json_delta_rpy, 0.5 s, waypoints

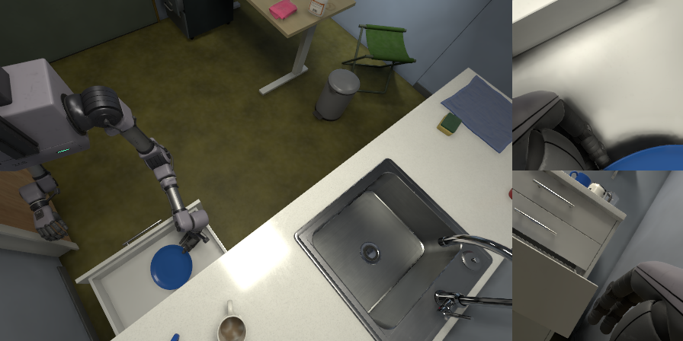R 145 -211 559, 60 19 -77, 78 7 62, 38, tips 15 20 124, 23 73 126, 5 73 126, -13 73 122, -34 74 110. L 442 249 526, 38 -82 -44, 18 -39 90, 0, tips 15 -39 123, 21 -52 124, 5 -52 125, -11 -49 121, -29 -51 109. Base. Camera 664 393 1791, -34 24 -91, 42 90 9

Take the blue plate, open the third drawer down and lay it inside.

{"right": {"position": {"x": 0.0, "y": 0.5, "z": 0.3}, "rotation": {"roll": 0.3, "pitch": 0.2, "yaw": -0.1}, "grip": 0.40, "thumb": {"thumb_x": 0.4, "thumb_y": 0.3, "thumb_z": -0.6}, "index": {"index_x": 0.0, "index_y": 0.4, "index_z": 0.1}, "middle": {"middle_x": 0.0, "middle_y": -0.7, "middle_z": -0.7}, "ring": {"ring_x": -0.2, "ring_y": 0.2, "ring_z": 0.0}, "little": {"little_x": 0.4, "little_y": 0.0, "little_z": 0.0}}, "left": {"position": {"x": 0.8, "y": -1.9, "z": -17.4}, "rotation": {"roll": 12.1, "pitch": 5.7, "yaw": 0.6}, "thumb": {"thumb_x": 5.8, "thumb_y": -33.9, "thumb_z": -19.0}, "index": {"index_x": -1.8, "index_y": 19.2, "index_z": -9.8}, "middle": {"middle_x": 0.0, "middle_y": 6.6, "middle_z": -2.8}, "ring": {"ring_x": 0.0, "ring_y": 1.9, "ring_z": -0.7}, "little": {"little_x": -0.4, "little_y": 0.1, "little_z": 0.0}}, "base": {"forward": 0.2, "left": 0.6, "turn_left": 0.0}}
